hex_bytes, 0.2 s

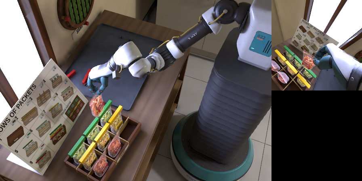R -145 943 662, -9 97 -24, -98 -4 20, 0, tips 17 45 123, 21 58 123, 5 55 120, -10 40 66, -22 39 59. Base. Camera 2044, 0 82 58, 100 0 0

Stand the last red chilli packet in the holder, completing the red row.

8017FB7FD800800800FFF8008008008008008008008008008008008008008008007FF802841
